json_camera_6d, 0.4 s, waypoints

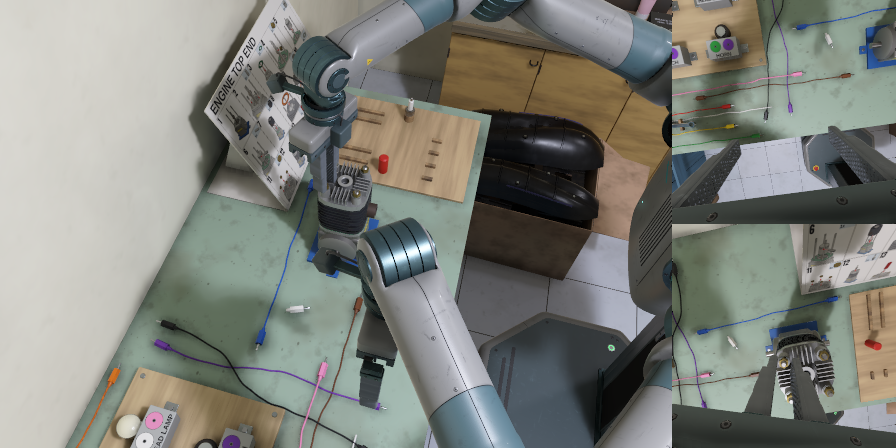R -20 -80 1125, 0 58 81, 58 -66 47, 20. L 64 184 879, 0 58 82, 28 -78 55, 128. Base. Camera 1924, 0 -58 -82
{"right": {"position": [-0.020, -0.080, 1.125], "rotation": [-0.813, -0.475, 0.337, 0.583, -0.660, 0.474], "gripper": 0.020}, "left": {"position": [0.064, 0.184, 0.879], "rotation": [-0.960, -0.231, 0.159, 0.280, -0.784, 0.553], "gripper": 0.128}, "base": [0.000, 0.000, 0.000]}

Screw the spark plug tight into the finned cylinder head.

{"right": {"position": [0.015, -0.145, 1.147], "rotation": [-0.946, -0.263, 0.187, 0.323, -0.772, 0.548], "gripper": 0.020}, "left": {"position": [0.064, 0.184, 0.879], "rotation": [-0.959, -0.233, 0.161, 0.283, -0.783, 0.554], "gripper": 0.128}, "base": [0.000, 0.000, 0.000]}
